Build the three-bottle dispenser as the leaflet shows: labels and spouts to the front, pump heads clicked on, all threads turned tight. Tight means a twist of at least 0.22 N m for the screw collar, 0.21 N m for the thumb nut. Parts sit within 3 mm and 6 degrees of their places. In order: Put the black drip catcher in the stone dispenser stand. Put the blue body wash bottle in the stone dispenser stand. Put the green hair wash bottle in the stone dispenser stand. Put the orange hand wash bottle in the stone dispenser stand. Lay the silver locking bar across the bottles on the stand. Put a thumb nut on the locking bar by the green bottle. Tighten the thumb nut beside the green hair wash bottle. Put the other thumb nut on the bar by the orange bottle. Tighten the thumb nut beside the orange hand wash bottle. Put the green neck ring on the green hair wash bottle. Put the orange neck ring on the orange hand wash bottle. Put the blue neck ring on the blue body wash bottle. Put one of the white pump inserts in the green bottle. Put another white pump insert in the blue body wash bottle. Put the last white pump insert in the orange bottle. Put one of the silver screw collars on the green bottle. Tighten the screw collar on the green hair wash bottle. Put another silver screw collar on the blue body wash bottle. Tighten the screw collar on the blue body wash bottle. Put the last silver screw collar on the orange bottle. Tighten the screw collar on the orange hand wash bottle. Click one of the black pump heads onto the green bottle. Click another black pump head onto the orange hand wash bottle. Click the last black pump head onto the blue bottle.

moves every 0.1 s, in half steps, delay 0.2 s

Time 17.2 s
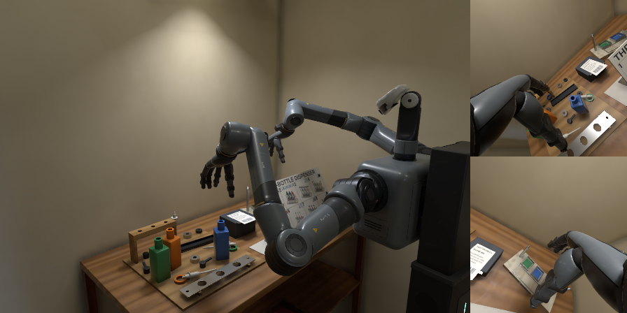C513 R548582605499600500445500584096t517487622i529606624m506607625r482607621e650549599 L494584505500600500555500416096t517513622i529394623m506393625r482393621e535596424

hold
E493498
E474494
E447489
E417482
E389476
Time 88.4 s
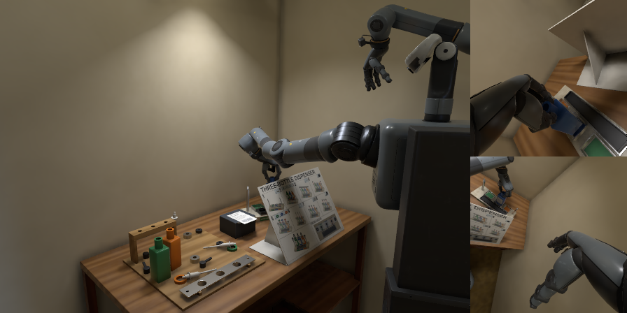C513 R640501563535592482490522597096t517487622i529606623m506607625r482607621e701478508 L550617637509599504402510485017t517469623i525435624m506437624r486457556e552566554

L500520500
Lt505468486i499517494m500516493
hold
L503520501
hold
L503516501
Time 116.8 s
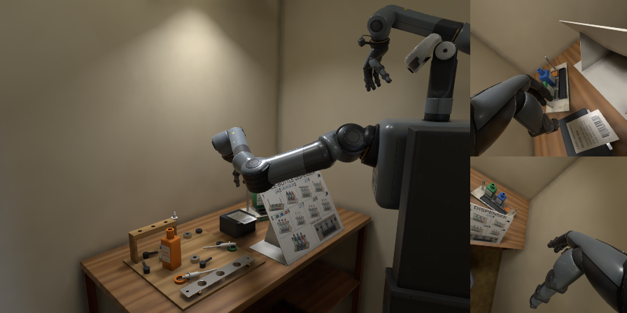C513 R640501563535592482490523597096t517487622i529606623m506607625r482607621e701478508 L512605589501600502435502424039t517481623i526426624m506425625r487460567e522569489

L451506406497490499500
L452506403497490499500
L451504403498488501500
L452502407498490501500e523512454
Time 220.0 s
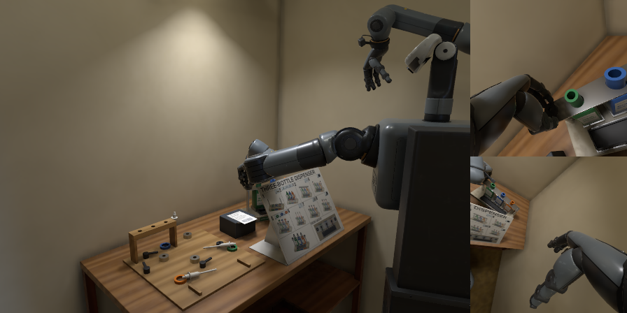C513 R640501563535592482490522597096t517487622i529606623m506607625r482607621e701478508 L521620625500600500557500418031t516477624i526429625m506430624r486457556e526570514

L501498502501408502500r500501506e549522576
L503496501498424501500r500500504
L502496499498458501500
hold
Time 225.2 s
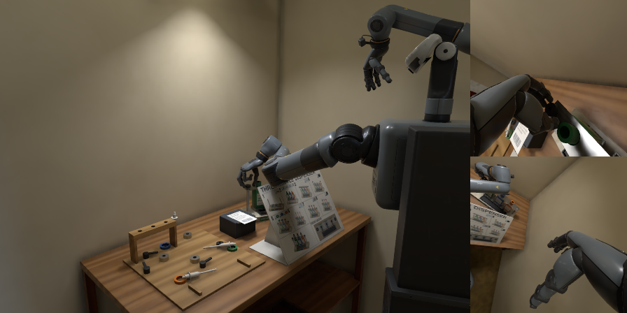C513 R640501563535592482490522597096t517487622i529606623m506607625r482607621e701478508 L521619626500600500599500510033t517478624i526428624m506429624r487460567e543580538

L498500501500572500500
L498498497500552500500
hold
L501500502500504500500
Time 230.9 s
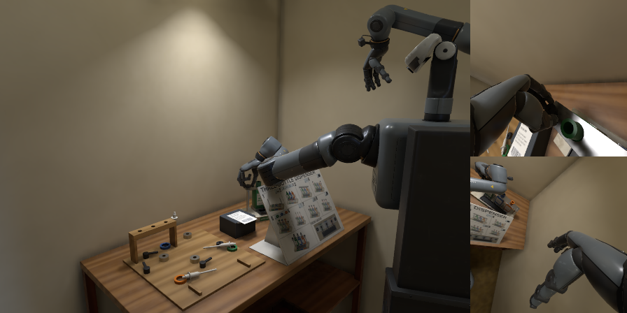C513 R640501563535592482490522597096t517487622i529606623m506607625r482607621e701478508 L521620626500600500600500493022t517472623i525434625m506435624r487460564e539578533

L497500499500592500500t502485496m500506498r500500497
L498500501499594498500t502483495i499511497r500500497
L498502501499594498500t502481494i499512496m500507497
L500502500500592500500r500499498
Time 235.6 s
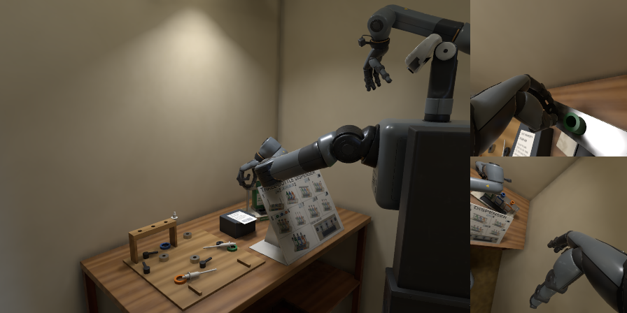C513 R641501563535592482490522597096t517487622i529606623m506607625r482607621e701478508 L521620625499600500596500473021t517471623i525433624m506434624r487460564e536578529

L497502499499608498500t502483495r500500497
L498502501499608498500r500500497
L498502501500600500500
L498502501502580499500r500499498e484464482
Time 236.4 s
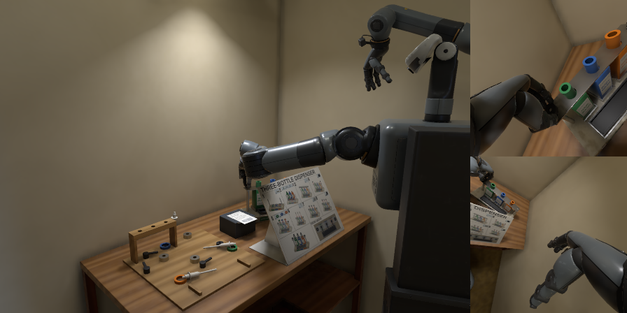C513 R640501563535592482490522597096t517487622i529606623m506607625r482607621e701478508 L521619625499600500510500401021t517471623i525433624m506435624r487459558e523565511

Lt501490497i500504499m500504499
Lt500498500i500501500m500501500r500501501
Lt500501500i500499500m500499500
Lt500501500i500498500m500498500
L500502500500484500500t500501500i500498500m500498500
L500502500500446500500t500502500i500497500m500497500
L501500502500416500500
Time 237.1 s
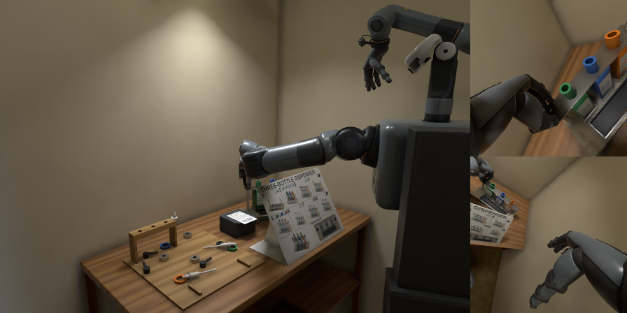C513 R640501563535592482490522597096t517487622i529606623m506607625r482607621e701478508 L521619625500600500512500401025t517474624i525432624m506433624r487459558e523565511

L502498503501402502500t500503500m500498500r500500501
L504498502501396502500r500501504
L503498501501396502500i500501500m500499500
L503498501501396502500i500500501m500499500r500500505
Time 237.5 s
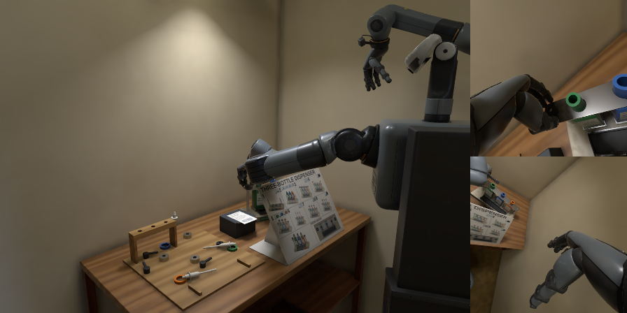C513 R640501563535592482490522597096t517487622i529606623m506607625r482607621e701478508 L521620625500600500568500427030t517477624i526429624m506430624r487459559e526570515

L503498501501396502500r500500504e561524587
L503498501499408503500r500500504
L502496499498448501500
L503498498498484501500m500499500
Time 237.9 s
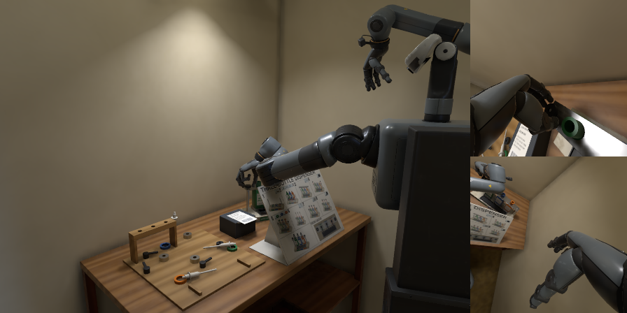C513 R640501563535592482490522597096t517487622i529606623m506607625r482607621e701478508 L521620626500600501600500496032t517477624i526429625m506429624r487460565e537578531

hold
hold
hold
Lt500499500i500503499
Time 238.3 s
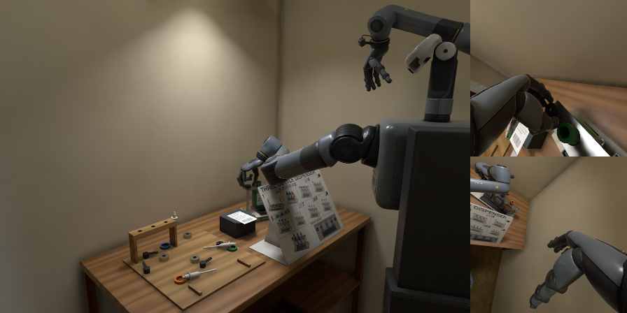C513 R640501563535592482490522597096t517487622i529606623m506607625r482607621e701478508 L521620626500600500599500510032t517477624i526429625m506429624r487460566e542578538

Lt500495500i499507499m500504500
hold
Lt500495500i500499500m500504500
Lt500496500i500499500m500504500
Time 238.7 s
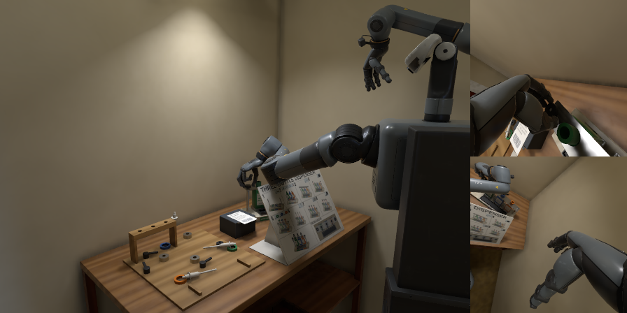C513 R640501563535592482490522597096t517487622i529606623m506607625r482607621e701478508 L521620626499600500599501510027t517475624i525432625m506431624r487460566e542578538

Lt500501500m500504500
Lt500499500i500502500m500501500
Lt500492498i500506499m500503499r500500499
Lt501486496i499507498m500505497r500500497
L500500500500530500500
L498500501500574500500i499507498m500506498r500500497
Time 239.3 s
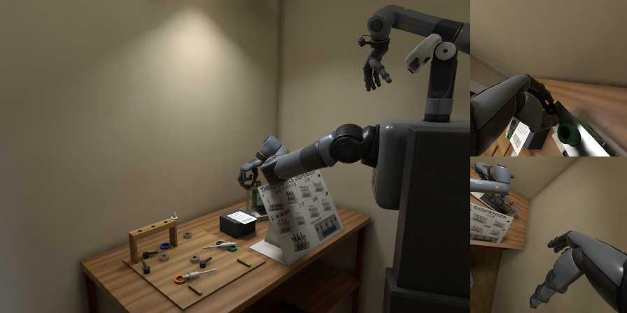C513 R640501563535592482490522597096t517487622i529606623m506607625r482607621e701478508 L521620626499600500599501510023t517472624i525432625m506433625r487460566e542578537

L497500499499598498500r500500497
L497500499499604498500t502486497e440464418
L497502502499604498500t502484496i499508498m500507498r500500497
L498502501499606498500t502482495i499509498m500508498
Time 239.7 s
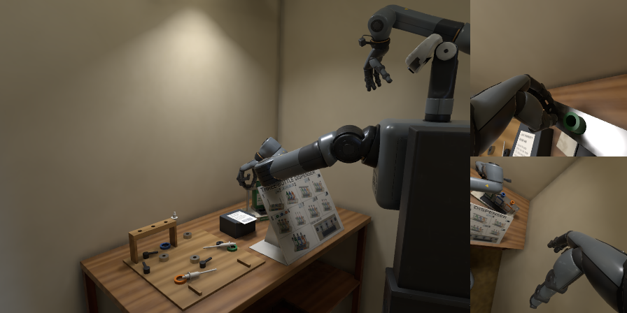C513 R641501563535592482490522597096t517487622i529606623m506607625r482607621e701478508 L521620625499600500594500465021t517471623i525433624m506434624r487460562e533576526

L498502501502602499500r500499497
L498502501502598499500
L498502501502570499500m500507497
L498502501502532499500r500499499
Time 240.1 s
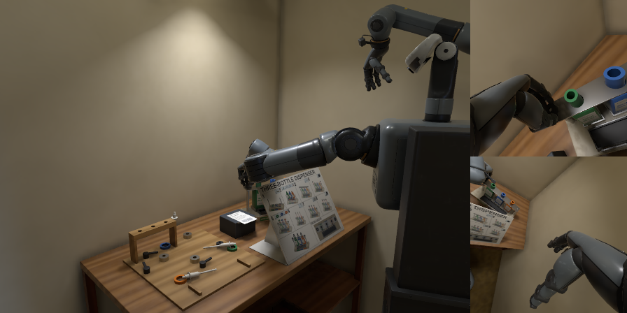C513 R640501563535592482490522597096t517487622i529606623m506607625r482607621e701478508 L521620625499600499541500409021t517471623i525433624m506435624r487460559e525568513

hold
hold
Li499508498r500499499e498492501
Lt501492498i500504499m500503499
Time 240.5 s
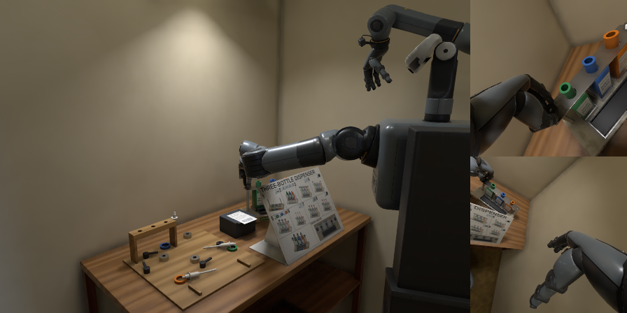C513 R640501563535592482490522597096t517487622i529606623m506607625r482607621e701478508 L521619625499600501510501400021t517471624i525434624m506435624r487458557e523564511

L501502502497498499500t500501500i500499500m500500501r500501500
Lm500499500r500501501
L501502502500492500500t500501500i500498500m500499500
L500502500500456500500t500501500i500498500m500498500e510532501
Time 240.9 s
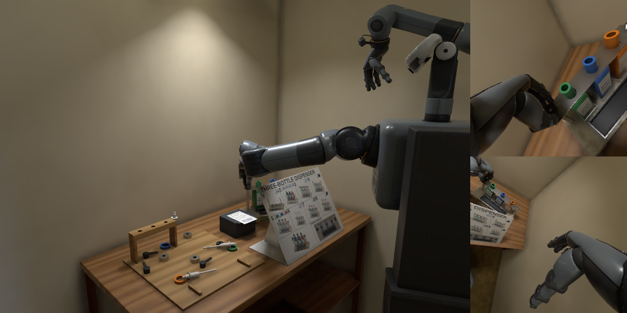C513 R640501563535592482490522597096t517487622i529606623m506607625r482607621e701478508 L521619625500600500510500401022t517472624i525433624m506434624r486458556e523563512

L500502500500420500500t500502500i500496500m500496500
L501498502503400501500t500503500
L502496503502396503500t500503500i500499500r500500501
L502498503501394502500i500501500
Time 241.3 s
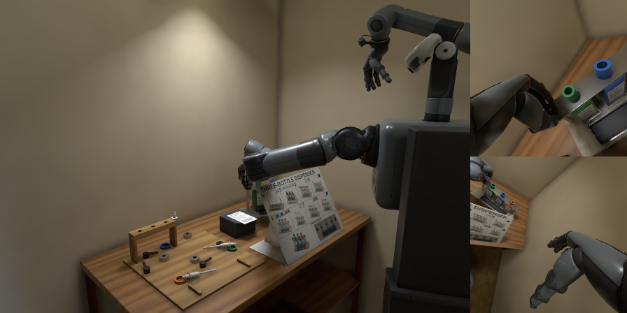C513 R640501563535592482490522597096t517487622i529606623m506607625r482607621e701478508 L521620625500600499540499409027t517474624i526430624m506432624r487458557e525568513

L501498502501394502500i500501500r500501504
L503498501501396502500t500501500r500501505
L504496500499404503500i500499500m500499500r500501506e563514586
L504496500498440501500r500501505
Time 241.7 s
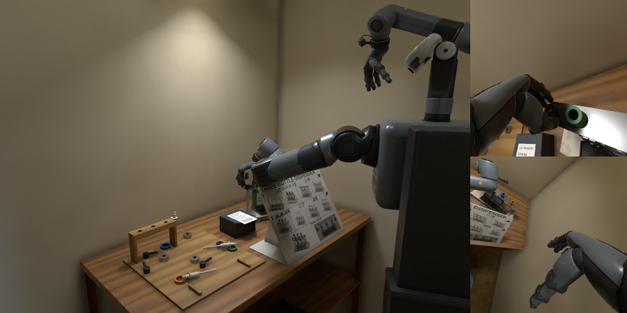C513 R640501563535592482490522597096t517487622i529606623m506607625r482607621e701478508 L521620626501600500593500464031t517477624i526429624m506430624r487459559e534577526

L502496499498478501500
Lr500500502
hold
hold
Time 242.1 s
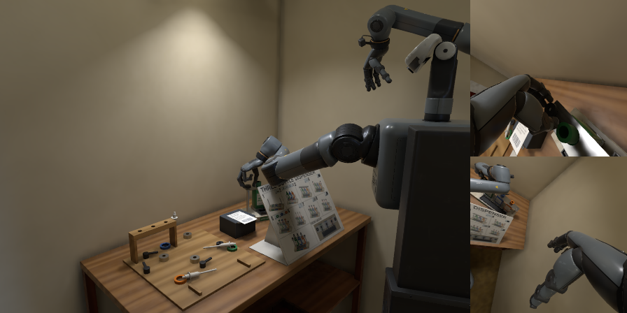C513 R641501563535592482490522597096t517487622i529606623m506607625r482607621e701478508 L521620626500600500599500510033t517478624i526429624m506429624r487460566e542579538

hold
L499502503500538500500
L498500501500570500500
L500498496500552500500
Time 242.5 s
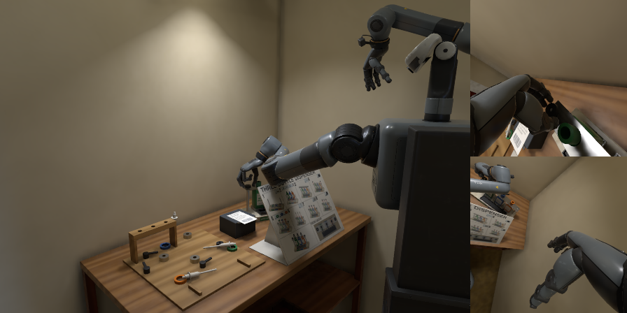C513 R640501563535592482490522597096t517487622i529606623m506607625r482607621e701478508 L521620625500600500599500510033t517478624i526429624m506429624r487460566e542579538

L501498497502520499500
hold
hold
L501500502
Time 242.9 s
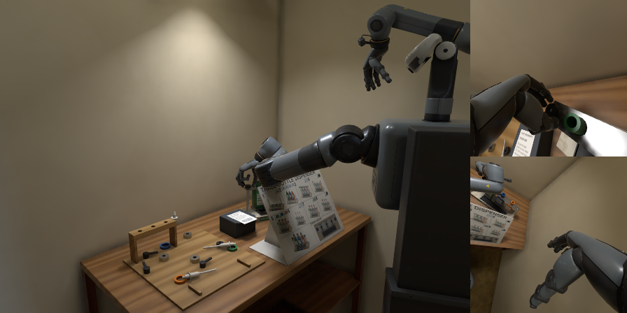C513 R640501562535592483490522597096t517487622i529606623m506607625r482607621e701478508 L521620625500600500597500476033t517478624i526428624m506429624r487460566e536578529

hold
L498498497
hold
hold
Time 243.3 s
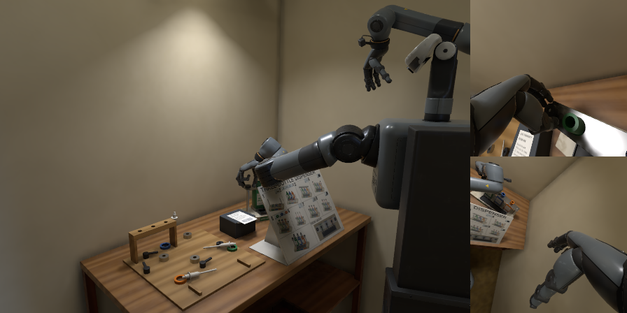C513 R641501563535592482490522597096t517487622i529606623m506607625r482607621e701478508 L521620626500600500597500475033t517478624i526428624m506429624r487460566e536578529

hold
Lt500497500i500502500m500502500
Lt500494500i500504500m500505500
Li500504500
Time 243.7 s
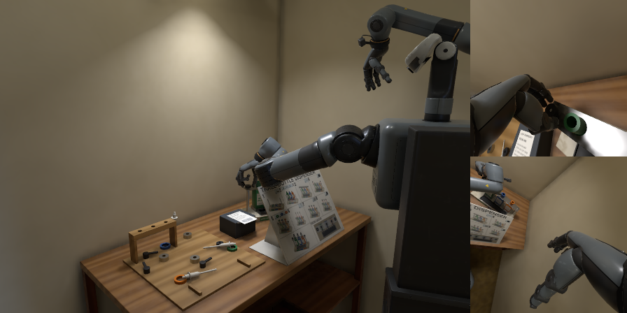C513 R640501563535592482490522597096t517487622i529606623m506607625r482607621e701478508 L521620625500600500597500476033t517478624i526428624m506429624r487460566e536578529

Lt500495500i500504500m500505500
Lt500501500i500504500m500505500
Lt500499499i500499500m500500501
Lt501491498i500502499m500502499r500500499
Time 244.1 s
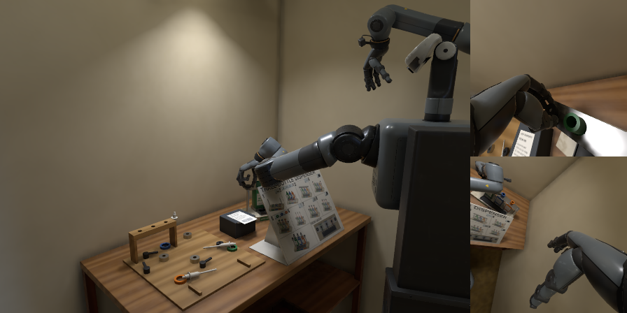C513 R640501563535592482490522597096t517487622i529606623m506607625r482607621e701478508 L521620625500600500597500476024t517474624i525433625m506434625r487460566e536578529

Lt501483496i500505499m500505498r500500497
L499500498500508500500t502480494i499509498m500508496
L497500499500546500500r500500497
L497500499498586501500i499509498m500509497r500500497e452468433
L497500499500604500500r500500497
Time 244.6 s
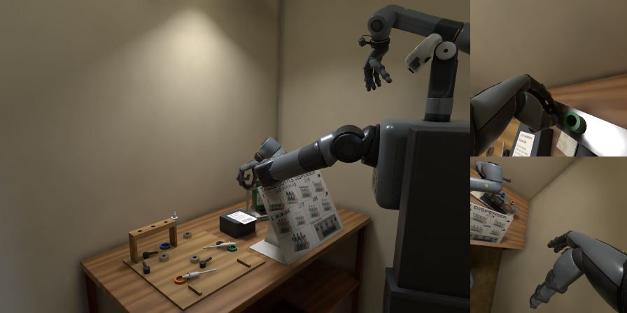C513 R641501563535592482490522597096t517487622i529606623m506607625r482607621e701478508 L521620625500600500595500468021t517472623i525433625m506435624r487460564e535578528

L497502499499608498500r500500497
L497502499499602498500
L500502500500596500500t501482495i499509497m500507497r500499497
L500500500500564500500
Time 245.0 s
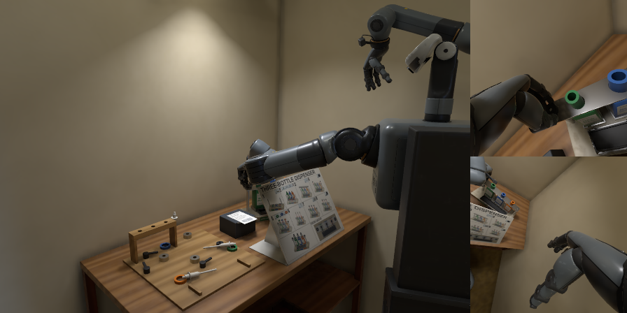C513 R640501562535592482490522597096t517487622i529606623m506607625r482607621e701478508 L521620625500600500546500411020t518472623i525433625m506436624r487460560e526570514

hold
L500500500502504499500r500499499
hold
L500500500500500500500
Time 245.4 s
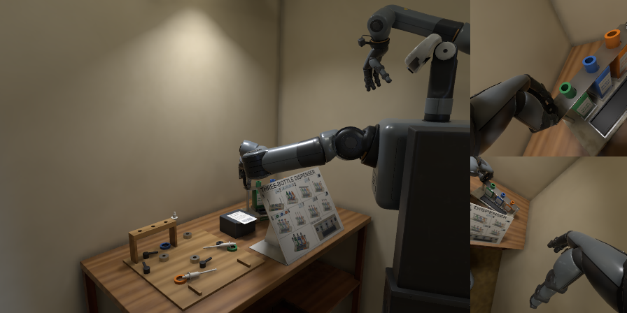C513 R640501563535592482490522597096t517487622i529606623m506607625r482607621e701478508 L521620625500600500511500401021t517472623i525434624m506436624r487459558e523565511

Lt500484496i499508498m500506498r500499499
Lt500493498i500503499m500503499r500499500
Lt500501500i500499500m500499500r500501500
Lt500501500i500499500m500499500r500501501
L500500500500496500500t500501500i500498500m500498500
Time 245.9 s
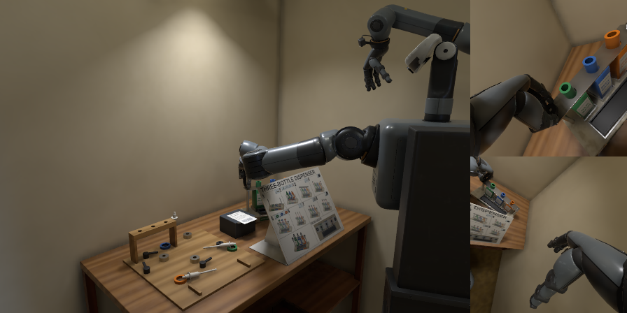C513 R640501563535592482490522597096t517487622i529606623m506607625r482607621e701478508 L521620625500600501510501401021t517472623i525433624m506436624r486457557e523565511

L500500500500468500500t500502500i500498500m500498500
L500500500500434500500t500503500i500497500m500496500
L501500502500414500500t500503500m500497500
L503500501501408502500i500499500m500497500r500501503e521526539
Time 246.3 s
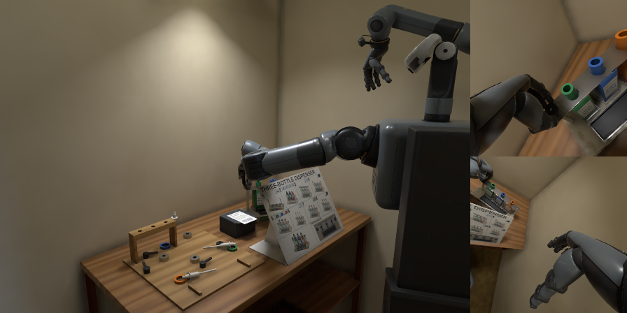C513 R640501563535592482490522597096t517487622i529606623m506607625r482607621e701478508 L521620625500600500527500404027t517475624i526431624m506433624r487458557e524566511

L503498501501408502500r500501505
L501498502501408502500r500501506
L501498502501408502500m500499500r500501505
L503498501500410500500r500500504
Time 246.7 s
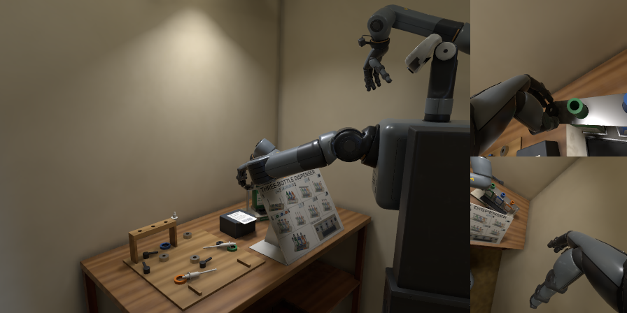C513 R640501563535592482490522597096t517487622i529606623m506607625r482607621e701478508 L521620625500600500582500443032t517477624i526429624m506430624r487459561e528572518

L504498500498438501500
hold
Lr500500501
L498500497500498500500
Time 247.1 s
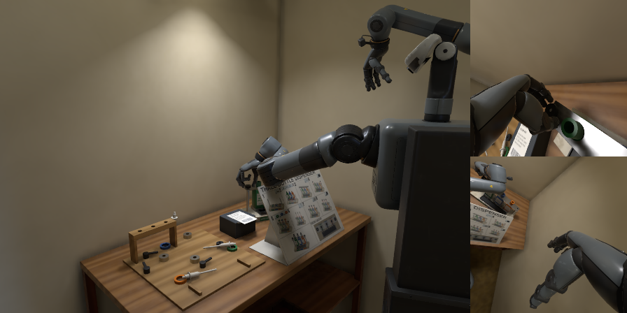C513 R641501563535592482490522597096t517487622i529606623m506607625r482607621e701478508 L521620626500600500600500492032t517477624i526429624m506429624r487460566e538578532

L499500498
hold
hold
hold
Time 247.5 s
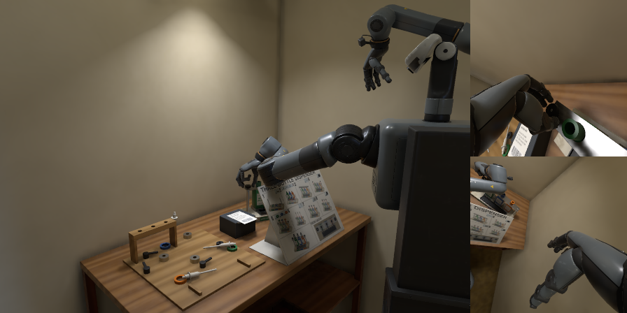C513 R640501563535592482490522597096t517487622i529606623m506607625r482607621e701478508 L521620625500600500600500493032t517477624i526429624m506429624r487460567e539578533

hold
hold
hold
L501500502
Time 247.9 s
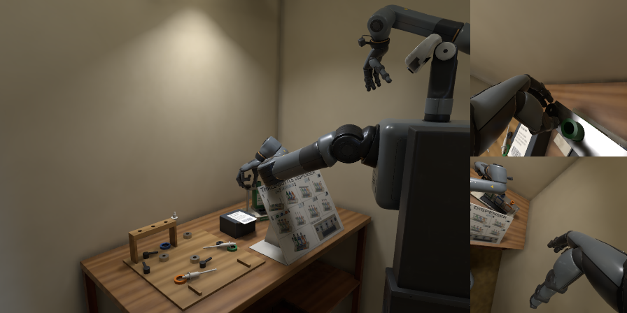C513 R640501563535592482490522597096t517487622i529606623m506607625r482607621e701478508 L521620625500600500600500493032t517477624i526429624m506429624r487460567e539578533

hold
hold
Lt500496500i500503500m500504500
Lt500495500i500504500m500505500
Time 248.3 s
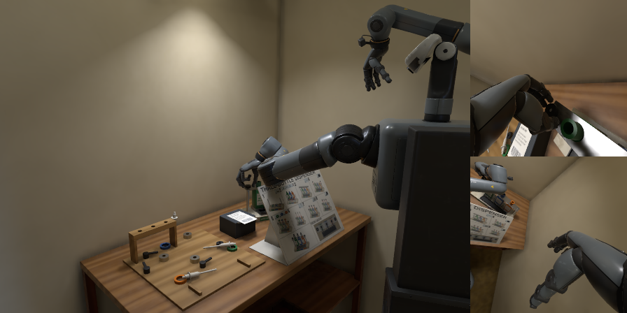C513 R640501563535592482490522597096t517487622i529606623m506607625r482607621e701478508 L521620626500600500600500493032t517477624i526429624m506429624r487460567e539578533

Li500504500m500505500
Lt500496500i500504500m500505500
Lt500501500i500499500m500505500
Lt500499500i500501500m500501500
L502500499t500492498i500504499m500503498r500500498
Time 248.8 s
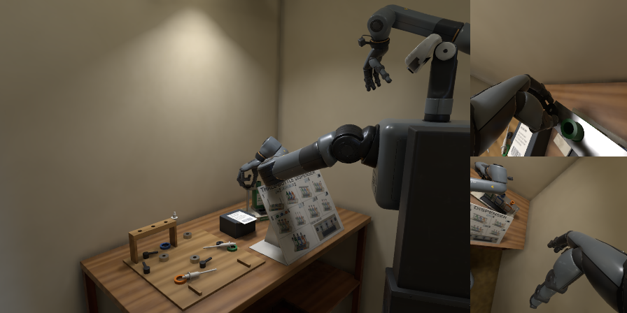C513 R640501563535592482490522597096t517487622i529606623m506607625r482607621e701478508 L521620626500600500600500493023t517473624i525432625m506435625r487460567e539578533

Lt501488497i500506499m500504498r500500497
L502500499500516500500t501491498i500504499m500503498
L500500500500552500500t501490498i500505499m500504499r500500497e462482456
L497500499500580500500t501489497i500506498m500505498r500500497
L497500499500592500500t501488497m500506498r500500497
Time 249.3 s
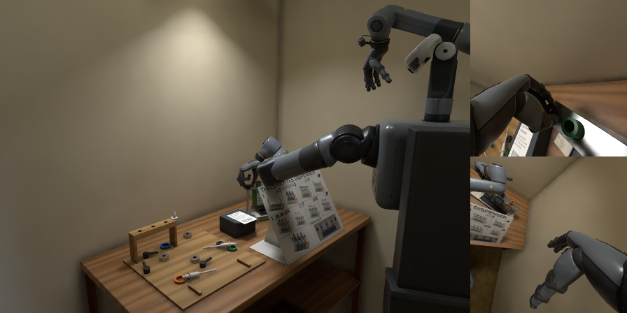C513 R641501563535592482490522597096t517487622i529606623m506607625r482607621e701478508 L521620626500600500599500483022t517472623i525432625m506435624r487460564e538578532

L498500501499594498500t501486496i499507498r500500497
L498500501499592498500t501484495i499508498m500507497
L498502501500592500500t501483495i499509498r500499497e473462455
L500502500500590500500
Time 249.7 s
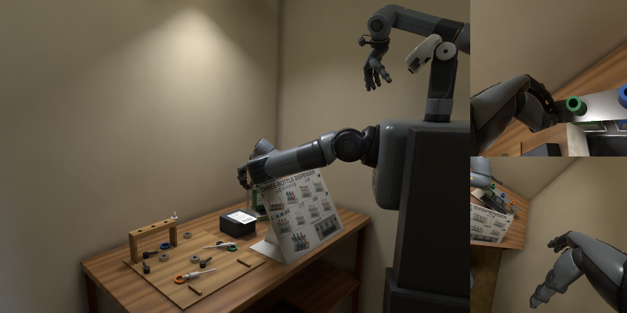C513 R640501563535592482490522597096t517487622i529606623m506607625r482607621e701478508 L521620625500600499565500424021t517472623i525433624m506436624r487460560e528572518

L498500501502574499500
L498500501502540499500t502484495r500499499
hold
hold
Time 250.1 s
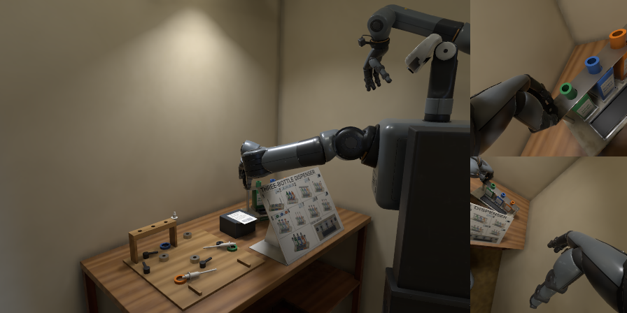C513 R640501563535592482490522597096t517487622i529606623m506607625r482607621e701478508 L521620625500600501512501401020t517471623i525433624m506436624r487459557e523564511

hold
Lt501490498i500505499m500504499
Lt500498500i500501500m500501500
Lt500501500i500499500m500499500
L500502500499492498500t500501500i500498500m500498500
L500502500499456498500t500501500i500498500m500498500e509528503
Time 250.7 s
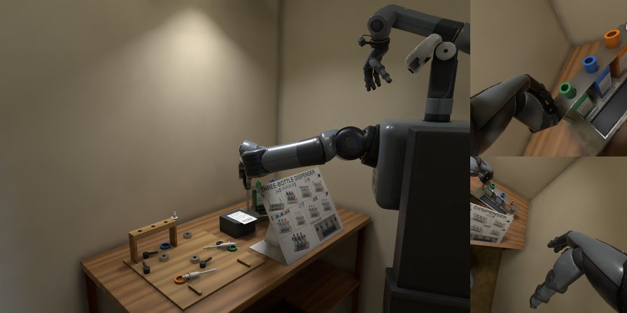C513 R640501563535592482490522597096t517487622i529606623m506607625r482607621e701478508 L521620625499600501510501401022t517472623i525433624m506436624r487458557e523564511

L503500501500418500500t500502500i500497500m500497500
L504498502501400502500t500503500
L501498502501396502500i500500499
L501498502501396502500i500501500m500498500r500501502
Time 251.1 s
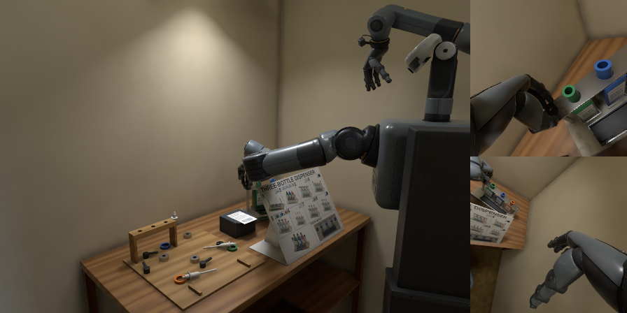C513 R640501563535592482490522597096t517487622i529606623m506607625r482607621e701478508 L521620625501600500541499409027t517475624i526430624m506433624r487458557e525569513

L503498501499394503500t500501500i500500501m500498500r500501505
L503498501499396503500i500499501m500498500r500502506
L504498500499398503500r500501506e567516590
L504498500498402501500r500500505
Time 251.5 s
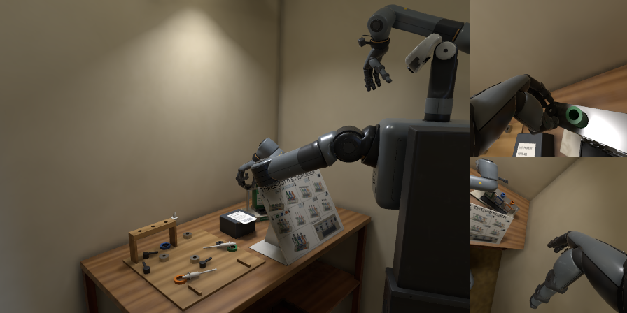C513 R640501563535592482490522597096t517487622i529606623m506607625r482607621e701478508 L521620625501600500594500465030t517477624i526430625m506430624r487459559e534577526

L504498500498414501500r500500503
L505498497498446501500
hold
hold
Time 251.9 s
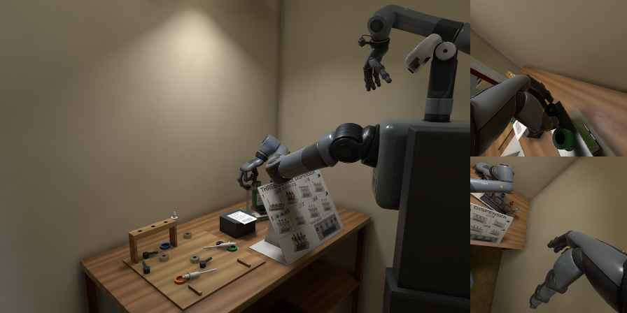C513 R640501563535592482490522597096t517487622i529606623m506607625r482607621e701478508 L521620626501600500593499536032t517477624i526429625m506429624r487460566e549579544

hold
L500500500
hold
L499500503
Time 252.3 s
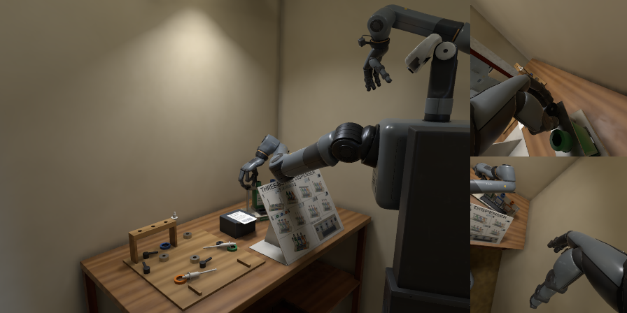C513 R640501563535592482490522597096t517487622i529606623m506607625r482607621e701478508 L521620625500600500590500544032t517477624i526429625m506429624r487460566e551578546

L499500503
hold
hold
hold
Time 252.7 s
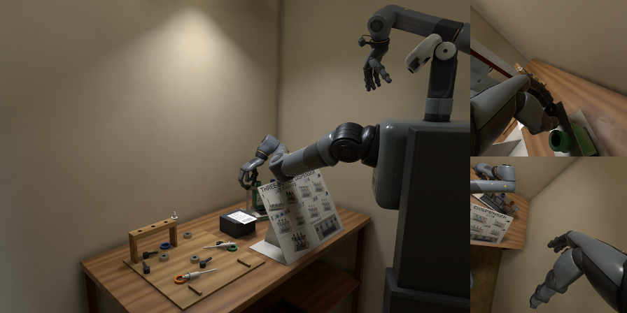C513 R640501563535592482490522597096t517487622i529606623m506607625r482607621e701478508 L521620626500600500590500543032t517477624i526429625m506429624r487460566e551578547

hold
L500500500500538500500
L498500501500570500500e441506434
L498500497500552500500t500501500
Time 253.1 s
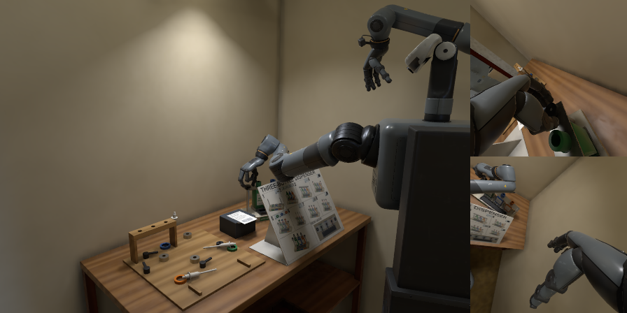C513 R640501563535592482490522597096t517487622i529606623m506607625r482607621e701478508 L521620626500600500592500540032t517477624i526429625m506429624r487460566e551578547

L501498497500520500500
L503500501
hold
hold
